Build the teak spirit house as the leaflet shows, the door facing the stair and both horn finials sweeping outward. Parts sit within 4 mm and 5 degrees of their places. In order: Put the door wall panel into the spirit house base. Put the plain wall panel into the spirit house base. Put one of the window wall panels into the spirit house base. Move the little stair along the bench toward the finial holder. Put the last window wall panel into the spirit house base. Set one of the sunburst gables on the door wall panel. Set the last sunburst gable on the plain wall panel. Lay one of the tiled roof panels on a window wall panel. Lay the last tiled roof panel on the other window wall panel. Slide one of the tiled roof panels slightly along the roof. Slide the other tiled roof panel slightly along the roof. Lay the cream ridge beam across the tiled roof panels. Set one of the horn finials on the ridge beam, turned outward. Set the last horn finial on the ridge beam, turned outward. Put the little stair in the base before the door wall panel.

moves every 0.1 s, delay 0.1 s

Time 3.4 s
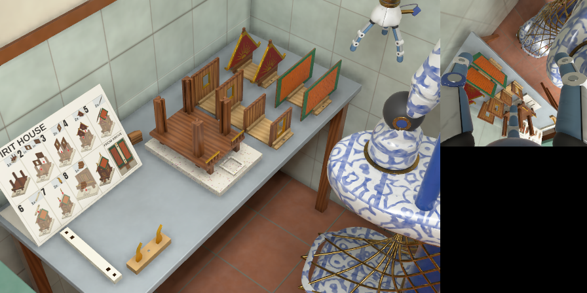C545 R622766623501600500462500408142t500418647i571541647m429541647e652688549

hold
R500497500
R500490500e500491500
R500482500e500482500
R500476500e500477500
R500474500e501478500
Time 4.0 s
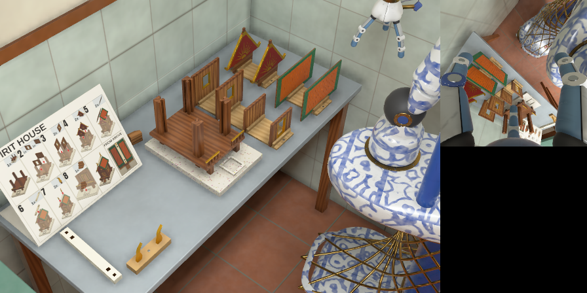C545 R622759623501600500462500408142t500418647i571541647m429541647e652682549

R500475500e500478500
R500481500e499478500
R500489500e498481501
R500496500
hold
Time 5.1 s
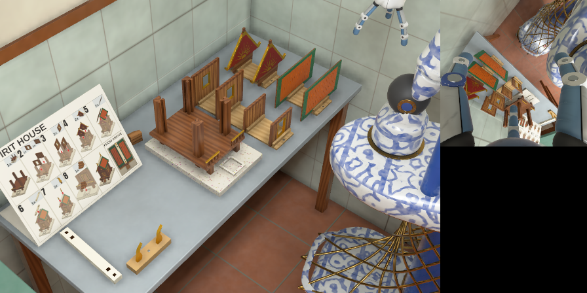C545 R622750623501600500460500408142t500419647i570540647m430540647e651673550

R454496501500523500500t500510500i491495500m509495500
R446506500500527501500t500507500i491495500m509495500
R446516498500529501500t500505500i491495500m509495500
R448524495500529501500t500505500i491495500m509495500
R451530493500529501500t500506500i491495500m509495500
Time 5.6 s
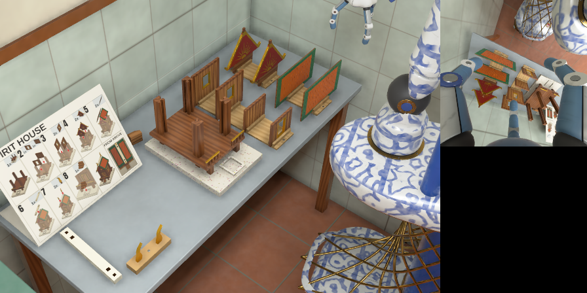C545 R597753623501600500424501436110t500435647i554531647m447531647e631669555

R455535491500529501500t500507500i491494500m509494500
R458539491500529501500t500508500i491494500m509494500
R461542490500529502500t500508500i490494500m510494500
R463544489500529502500t500508500i490494500m510494500
R466545488500529501500t500508500i489494500m510494500
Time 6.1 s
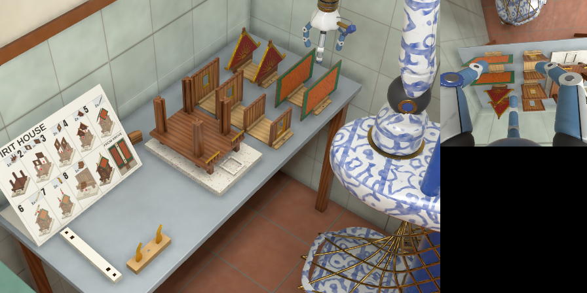C545 R574772619501600499402501482082t500446647i540523647m460523647e611670560

R468547488501529501500t500508500i489494500m511494500
R470548488501529501500t500510500i489494500m511494500
R472549488501529501500t500512500i495497500m505497500
R474549488500529501500t500512500i495497500m506497500e454522502
R477548488500528501500t500513499e456524501
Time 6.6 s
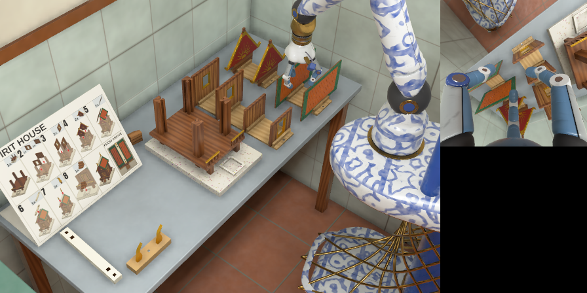C545 R558797612501600500406501534052t500461647i527516647m473516647e587679563

R482542490501524501500t500503499i493496498m507496498
R487535492501519501500t500510497i485492494m515492494
R493524495500511502500t500503500i499500500m500500499
R498515498500505501500t500508498i493496497m507496497
R500507500t500500502i508504503m492504503
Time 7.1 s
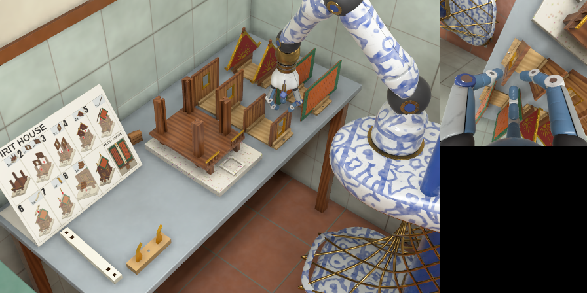C545 R551815608500600500422501563030t500473645i518511645m482511644e574688565

R500502500t500499501
hold
Ri503502501
hold
hold
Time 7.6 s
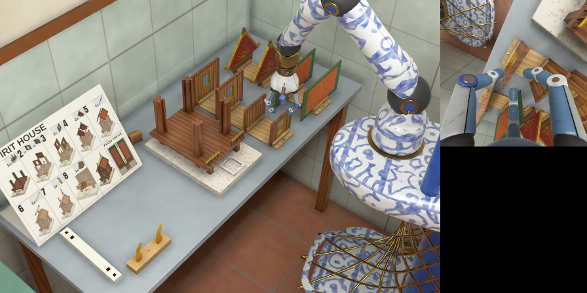C545 R551816608500600500423500563039t500472647i524514647m476514647e574688565

R500506500
R500512499499500500500
R500518500
R500520500499501499500
R501517500
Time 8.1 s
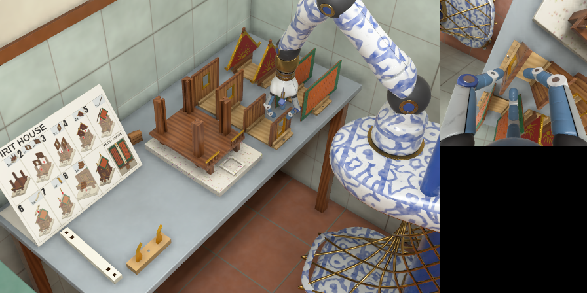C545 R551823608501600499423502564039t500472647i524514647m476514647e570692569

R500510499
R500505500
hold
R500500500
hold
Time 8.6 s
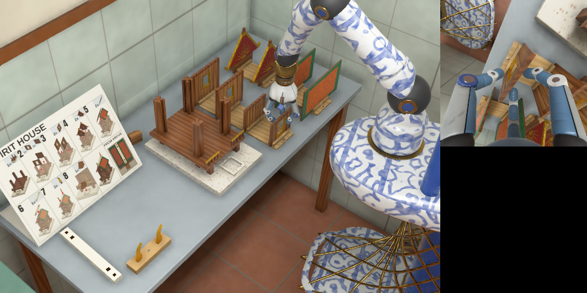C545 R551826608501600498423502564039t500472647i524514647m476514647e569694570

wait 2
Rt500508502i494497501m506497501
Rt500510500
Rt500512500i494497501m506497501
Rt500515497i492495500m508496500
Rt500514496i493496499m508496499
